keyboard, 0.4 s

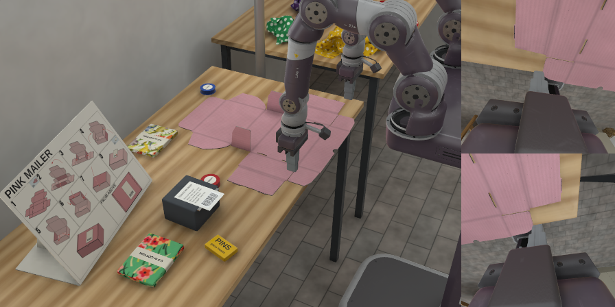R 349 999 1636, 0 100 0, 51 0 86, 0. L 126 999 1263, 0 100 0, 51 0 86, 0. Base. Camera 1076, -3 60 80, 100 5 0

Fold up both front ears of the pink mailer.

R> a1 f44 s2 L> f44 w2
